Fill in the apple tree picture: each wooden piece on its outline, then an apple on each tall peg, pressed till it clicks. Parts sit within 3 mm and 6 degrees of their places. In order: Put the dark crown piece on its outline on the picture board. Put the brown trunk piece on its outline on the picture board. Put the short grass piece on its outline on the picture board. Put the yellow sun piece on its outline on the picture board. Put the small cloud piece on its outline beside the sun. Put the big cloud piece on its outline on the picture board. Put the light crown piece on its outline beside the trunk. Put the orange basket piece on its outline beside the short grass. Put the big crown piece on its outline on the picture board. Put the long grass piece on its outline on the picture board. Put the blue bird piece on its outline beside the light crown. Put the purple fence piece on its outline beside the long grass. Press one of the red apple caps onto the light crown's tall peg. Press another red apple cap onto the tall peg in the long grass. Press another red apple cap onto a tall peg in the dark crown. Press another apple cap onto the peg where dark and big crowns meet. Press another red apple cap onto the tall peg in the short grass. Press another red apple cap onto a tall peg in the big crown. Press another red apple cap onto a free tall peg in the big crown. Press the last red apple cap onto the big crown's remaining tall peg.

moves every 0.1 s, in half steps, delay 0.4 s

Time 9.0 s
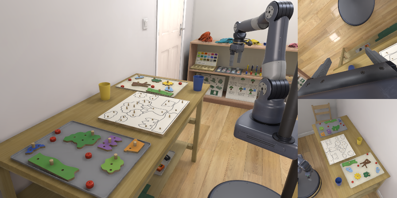C522 R647586614500600501431501428110e656503533

hold
B502498501
B506493503
B512487507
B519480510
B525474513
B530468516
B534464519
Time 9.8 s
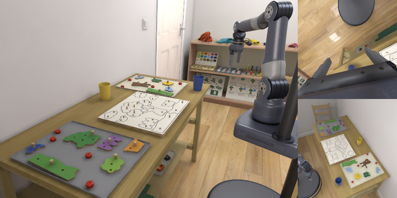C522 R646586616500600501431501427110e656503535

B539460521
B543456522
B545453524
B547451525
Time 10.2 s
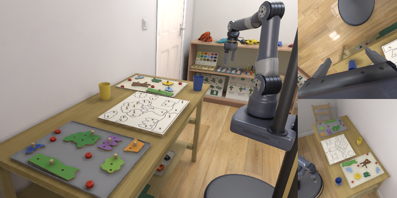C522 R641586631500600501435501424110e655503549

B549450526
B549449526
B549450526
B547451525
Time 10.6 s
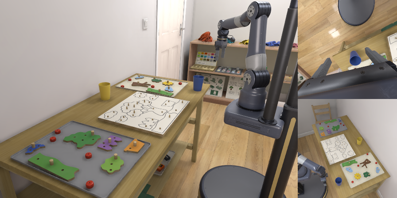C522 R632586656500600501440501420110e651503574

B544455523
B540458522
B538461521
B533466518
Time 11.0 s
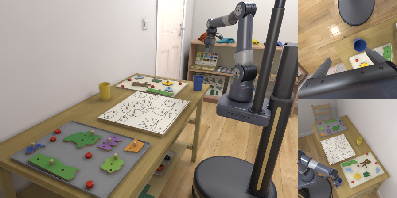C522 R619586684500600501446501416110e645503603

B528471515
B521477511
B516482509
B510489506
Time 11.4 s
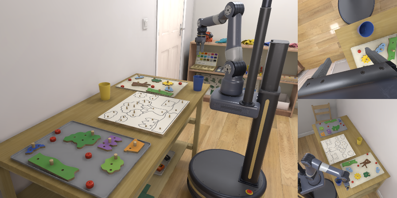C522 R607586705500600501452501412110e638503627

hold
R501498496
hold
hold
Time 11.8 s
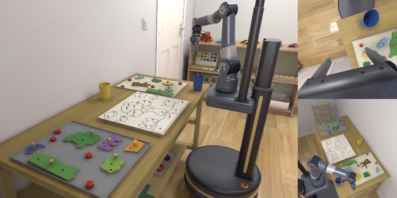C522 R600586716500600501455501411110e633503640

hold
R493500502500500500460
R480504502500500500460
R450522508500500500460
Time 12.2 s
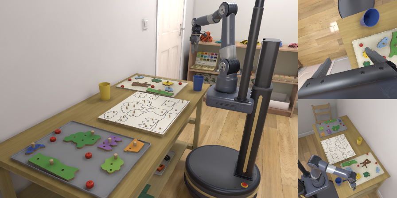C522 R600586716500600501455501411110e633503641

R419544515500502500460
R393566519500502500460
R380578519500502500460
R371584520500502500460
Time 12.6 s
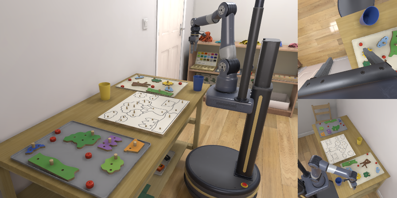C522 R595588717500600501455501411089e630504644

R370582521500502500467
R372582523
R370586521
R373584521500502503500
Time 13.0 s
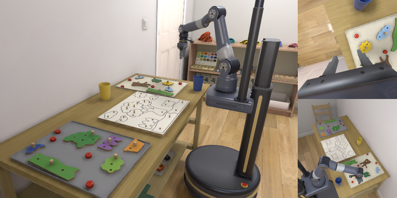C522 R573602720501600500454501411058e619509654

R373584521
R387580519
R405576516
R437556511
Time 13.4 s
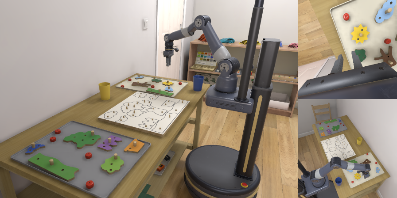C522 R544620725501600500453501412029e600524668

R469530506
R490512502
hold
hold
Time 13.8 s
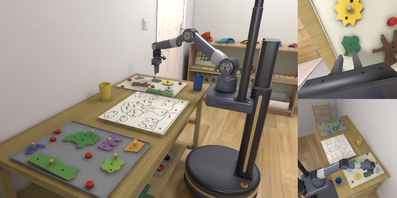C522 R521637729501600500453500412029e582548676

hold
hold
hold
R503496500
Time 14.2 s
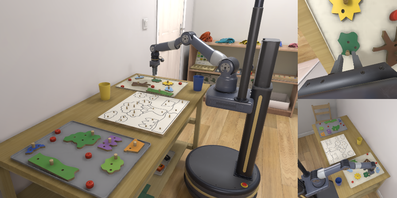C522 R519640729500600500453500412029e579553677

hold
R503498500500502500500
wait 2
R500506500
R497516500
R494532501502500501500
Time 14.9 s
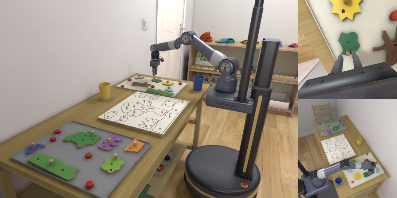C522 R519640729500600500452500412029e579553677

R494542501
R499536502
R500522500
R503510500
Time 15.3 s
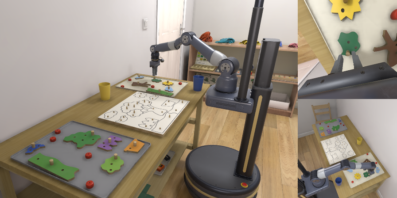C522 R519642730500600500452500412029e579554677

hold
hold
hold
R501498498499500502471
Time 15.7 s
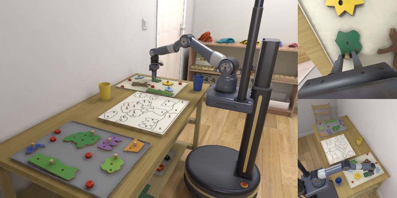C522 R518649730500600501452500412029e577558678

hold
hold
hold
hold
hold
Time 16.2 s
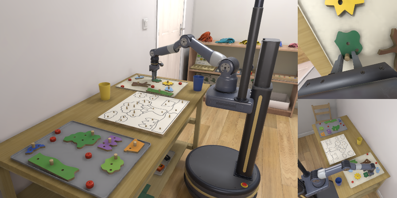C522 R518650730499600500452500412024e577558678

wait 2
R501490498
R501478498
R501460496
R500446490500494500500
R496438463500480500500
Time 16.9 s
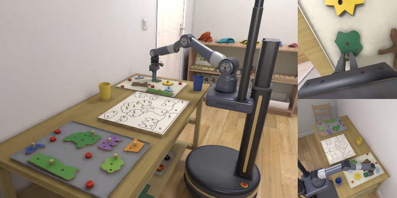C522 R518650730499600500452500412014e577558678

R491442434500464500500
R488458403501448498500
R487476379500434500500
R486490371498428499500
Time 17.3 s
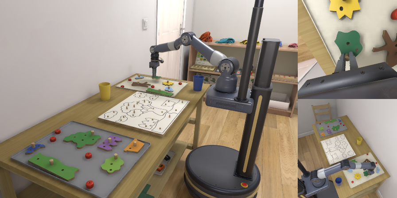C522 R518641728499600500455500411014e578554677

R484496369498426499500
R482498365500426500500
R484498367499428502500
R486498368497428500500
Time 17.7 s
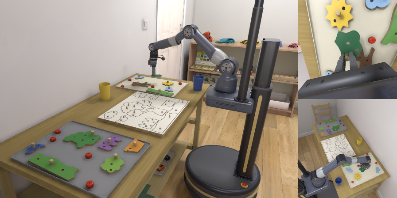C522 R515633706499600501495501400014e579540665

R484498369498426499500
R484498369500426500500
R484498369500428500500
R484498369498428499500
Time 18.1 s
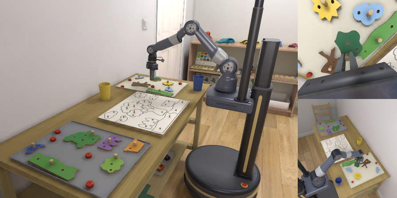C522 R511633677499600500549501413014e578532650

R486498368497426500500
R484498369499426502500
R484498367499426502500
R484498367500426500500
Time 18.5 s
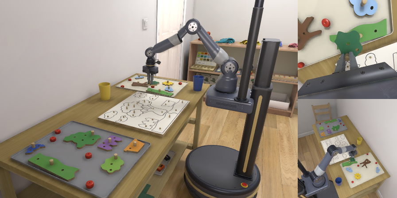C522 R507633648500600501588500452014e577529636

R485500372500428500500
R485500375497430500500
R486504389497438500500
R491518418499454502500
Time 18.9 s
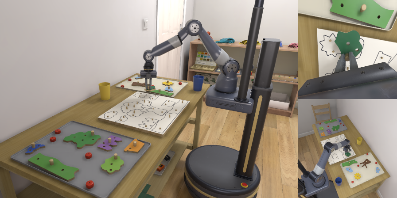C522 R503633619500600500600500506014e575529622

R494530449499470502500
R498526478
R501520493500496500500
hold
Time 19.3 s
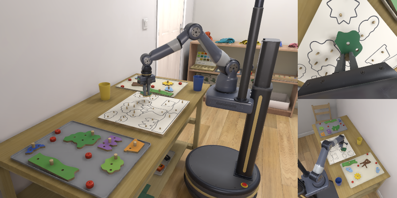C522 R499634593500600500585500553014e572534609

R503502503
hold
hold
hold
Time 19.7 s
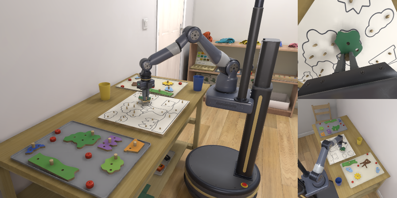C522 R498640588500600500579500561014e570538605

hold
hold
R503498503
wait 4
R505502504
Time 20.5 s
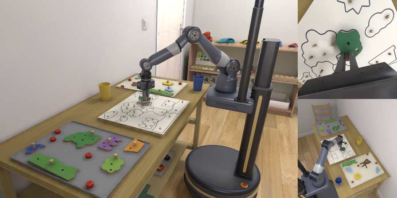C522 R499640588500600500579500561014e569538605

R505506504
R503508503
R503508500
R503510500
R503510500
R502510501
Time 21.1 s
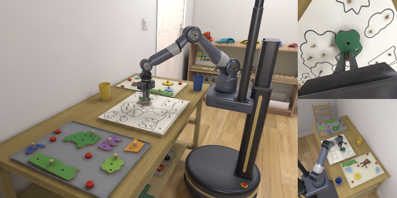C522 R499641589500600500579500561014e569538605

R502508501
R502508501
R503508503
hold
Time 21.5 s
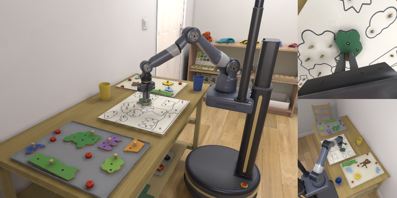C522 R499644589500600500579500561014e569539605

R502500501
hold
hold
R503498500500500500511
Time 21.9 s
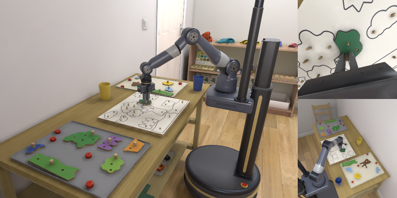C522 R499646589500600500579500561014e568540605

hold
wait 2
R502496501
R502488501
R501474506499502502500
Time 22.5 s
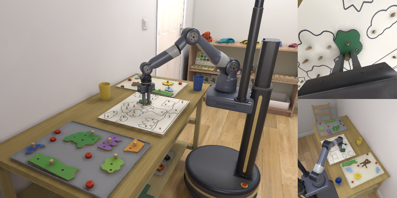C522 R499646589500600500579500561025e568540605

R500458513499506502500
R498452534500516500504
R493458563498530499500
R486472594497544497500
R484490616497554497500
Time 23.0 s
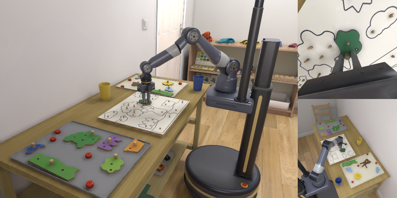C522 R499644589500600500580500560025e569539605

R483498627496560499500
R483498630496562499500
R483498630497562500500
R483500630497564500500
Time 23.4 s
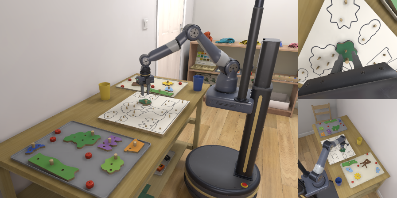C522 R497635602500600499591500542029e570535613

R483498630496564502500
R483498630496562502500
R483498630497562503500
R483498627499560502500
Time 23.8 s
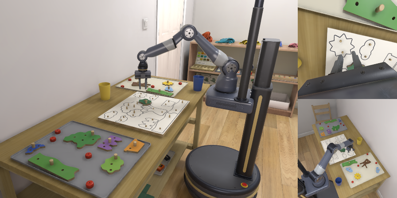C522 R493635630500600495600500498029e568537627

R481498629497560503500
R481502629497562503500
R484512618497558503500
R486526604499550504500
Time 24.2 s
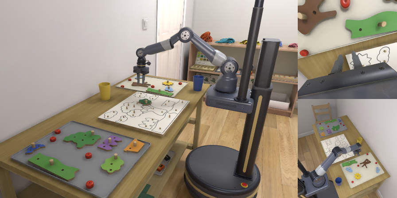C522 R489635658496600493588500452029e566543642

R491532578500536503500
R496524543502520501500
R498512519502510501500
R499504504
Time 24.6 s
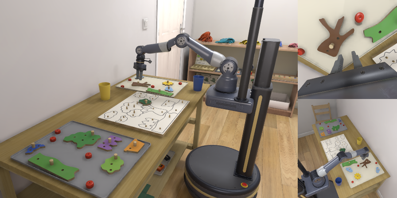C522 R484636685491599494557500418029e564556656

R502500501
hold
hold
hold
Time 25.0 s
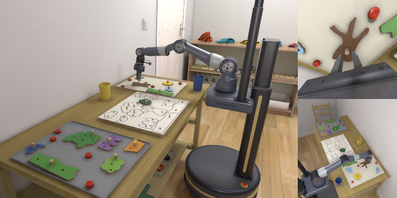C522 R483642697489599496540501409029e563565662

R501498498
R500498497
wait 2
R503498500
hold
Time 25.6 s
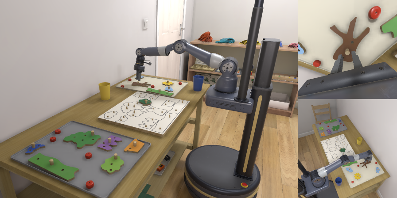C522 R483642697488599496541501409029e563566662

hold
R503504500
R503512500
R503522500
R503526500499500502500
R503524500
R504516501
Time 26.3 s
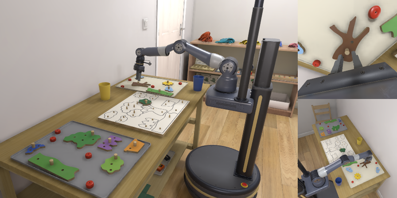C522 R483642697488599496541501409029e563566662

R503508500
R503502500
hold
hold
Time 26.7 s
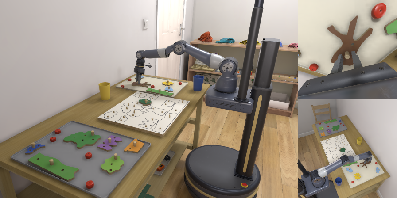C522 R483648697488599495541500409029e563568662

R502498501500500500471
hold
hold
hold
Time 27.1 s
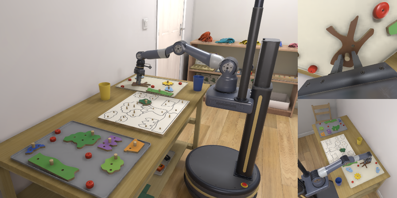C522 R483649697488599495541501409029e563568662

hold
hold
R501492498
R501480498
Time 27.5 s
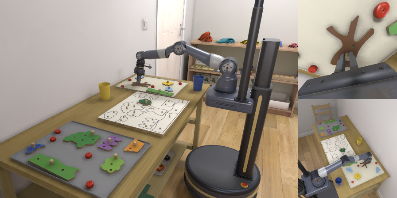C522 R483649697488599495541501409015e563568663

R504462495500498500500
R504446488500494500500
R510438462500478500500
R518440433500460500500
R528456402500442500500
R534474384498430499500
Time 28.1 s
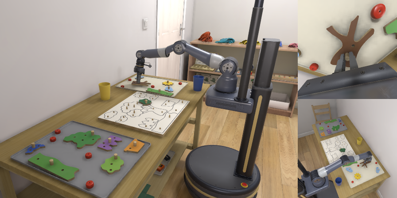C522 R483645697488599495541500409015e563566662

R536488375498424499500
R535494374498424499500
R534498371500424500500
R534498371500422500500
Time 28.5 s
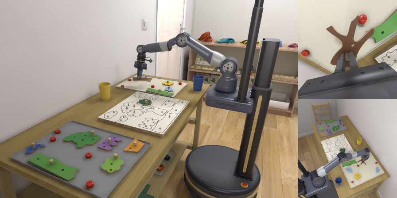C522 R486634683490599492565501424015e566551655

R536496372498422499500
R535498377498424499500
R536498372497422500500
R535496374499424502500
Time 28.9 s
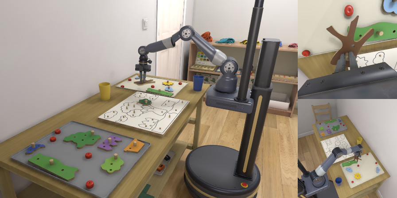C522 R493633656496599488596500470015e570539642

R533498375500424500500
R535498374500424500500
R535498377498424499500
R535496374497424500500
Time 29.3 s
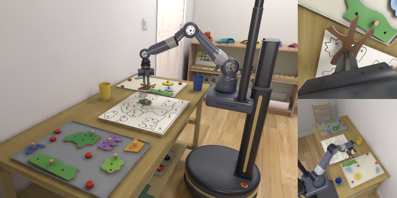C522 R500633628504599488596500529015e572533628

R535498374497424500500
R535498377500424500500
R532504390500432500500
R525514408497444500500
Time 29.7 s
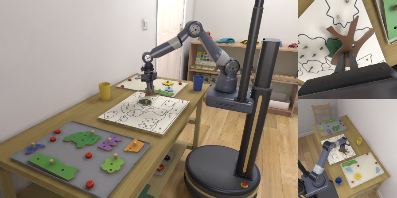C522 R507633600510599493564499577015e574531614

R516530441497464500500
R508540471500482500500
R505532491500494500500
R503520497
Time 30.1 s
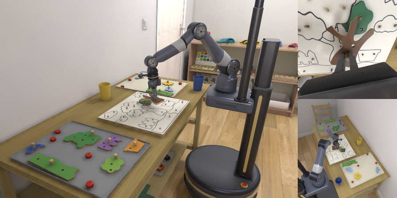C522 R514633573512599499514499599015e576532599

R502508501
hold
hold
hold
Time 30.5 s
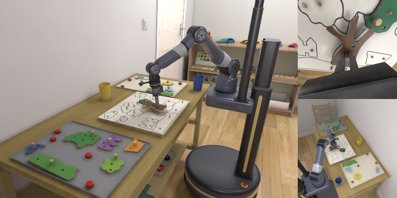C522 R516640565513599501496500600015e575537593

hold
hold
R502498504
hold
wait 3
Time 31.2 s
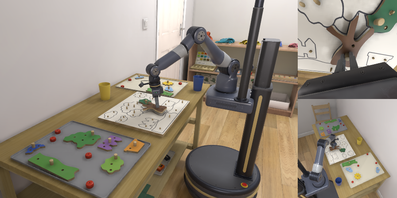C522 R516642565512599501496500600015e574537593

R503502503
R503506503
R503508503
R503510500
R503510500
R502510501
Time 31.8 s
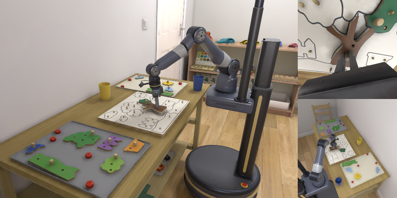C522 R516642565512599501496500600015e574537593

R502508501
hold
hold
R502500501500498500511
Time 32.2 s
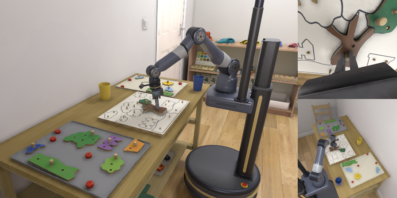C522 R517644565512599501496500600015e573538593

hold
hold
hold
hold
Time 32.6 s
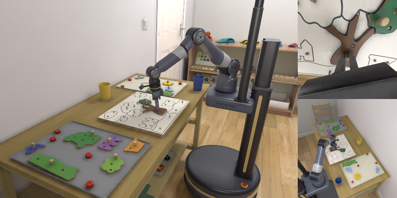C522 R517645565512599501496500600015e573539593

R502492501
R502486501
R503472505499504502500
R504458511499508502504
R505456532500522500500
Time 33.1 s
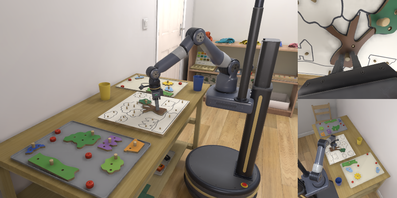C522 R517646565512599501495500600026e573539592

R507466555502538501500
R509478579502554504500
R512490594502566504500
R512496607502574504500
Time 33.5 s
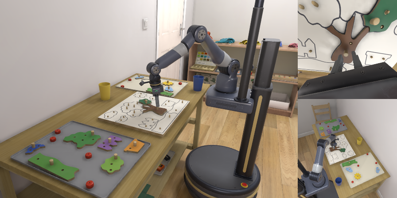C522 R517639567512599500500500600030e575535594

R512498607502574504500
R512498607503574503500
R512498607503574503500
R511498604505572504500
